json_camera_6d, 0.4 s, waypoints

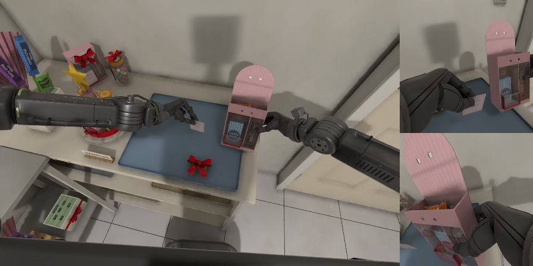R 171 -24 609, -85 21 48, 28 -59 76, 42, tips 12 11 105, 17 66 105, 3 66 105, -11 66 102, -23 61 91. L -21 -39 596, 64 51 58, -27 85 -45, 0, tips 13 -33 105, 20 -42 106, 5 -43 105, -8 -35 48, -18 -35 44. Base. Head 3 56. Camera 630, 0 -56 -83
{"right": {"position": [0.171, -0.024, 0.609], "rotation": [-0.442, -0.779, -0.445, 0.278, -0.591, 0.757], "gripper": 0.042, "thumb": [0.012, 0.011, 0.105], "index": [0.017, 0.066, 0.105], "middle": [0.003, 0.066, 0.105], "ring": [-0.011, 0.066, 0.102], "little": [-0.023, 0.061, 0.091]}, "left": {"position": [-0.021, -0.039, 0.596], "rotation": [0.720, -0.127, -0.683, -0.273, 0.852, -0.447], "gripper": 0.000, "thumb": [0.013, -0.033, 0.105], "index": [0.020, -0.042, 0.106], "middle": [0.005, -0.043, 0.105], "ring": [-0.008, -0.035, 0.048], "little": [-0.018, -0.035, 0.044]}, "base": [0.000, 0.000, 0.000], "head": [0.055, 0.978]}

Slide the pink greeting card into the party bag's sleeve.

{"right": {"position": [0.171, -0.024, 0.608], "rotation": [-0.439, -0.779, -0.447, 0.277, -0.591, 0.758], "gripper": 0.027, "thumb": [0.014, 0.042, 0.097], "index": [0.017, 0.048, 0.101], "middle": [0.004, 0.055, 0.102], "ring": [-0.010, 0.061, 0.102], "little": [-0.022, 0.061, 0.091]}, "left": {"position": [0.069, -0.026, 0.537], "rotation": [0.701, -0.074, -0.709, -0.296, 0.875, -0.384], "gripper": 0.000, "thumb": [0.014, -0.042, 0.102], "index": [0.019, -0.037, 0.104], "middle": [0.005, -0.040, 0.103], "ring": [-0.008, -0.034, 0.049], "little": [-0.018, -0.035, 0.044]}, "base": [0.000, 0.000, 0.000], "head": [0.055, 0.978]}
